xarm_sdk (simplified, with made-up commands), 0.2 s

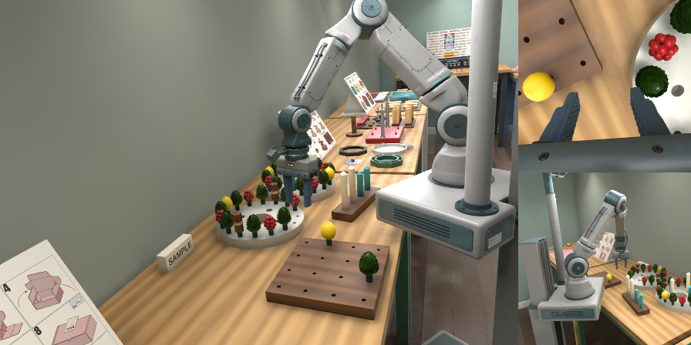R 278 398 138, -3 9 -100, 97 25 -1, 53. Base. Camera -549 968 559, 83 -46 -31, -52 -85 -12
arm.set_servo_cartesian([278.4, 398.0, 138.4, -179.6, -5.2, 104.7])
arm.set_gripper_position(412)
base.move(0.0, 0.0, 0.0)

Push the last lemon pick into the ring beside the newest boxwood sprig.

arm.set_servo_cartesian([224.0, 385.5, 137.3, -179.6, -5.1, 109.2])
base.move(-0.1, 0.1, 0.0)
